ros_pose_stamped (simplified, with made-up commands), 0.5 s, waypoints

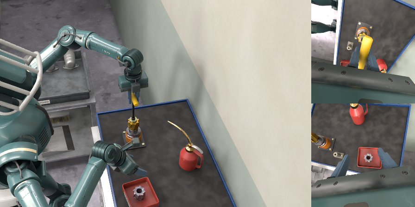R 447 -273 206, 55 23 -80, 38 -92 0, 75. L 499 23 249, -1 0 -100, 100 7 -1, 19. Base. Camera 262 -1141 1366, 20 69 -69, 97 -25 3
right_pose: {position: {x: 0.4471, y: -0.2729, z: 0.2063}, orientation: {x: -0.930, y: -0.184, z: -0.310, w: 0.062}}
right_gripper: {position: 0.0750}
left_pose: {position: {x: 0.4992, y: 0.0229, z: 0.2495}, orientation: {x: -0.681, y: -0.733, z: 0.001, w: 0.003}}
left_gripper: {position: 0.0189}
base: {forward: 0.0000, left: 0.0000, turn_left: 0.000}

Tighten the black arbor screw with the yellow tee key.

right_pose: {position: {x: 0.4470, y: -0.2728, z: 0.2063}, orientation: {x: -0.930, y: -0.184, z: -0.310, w: 0.062}}
left_pose: {position: {x: 0.4988, y: 0.0231, z: 0.2406}, orientation: {x: -0.681, y: -0.732, z: 0.001, w: 0.003}}
left_gripper: {position: 0.0000}
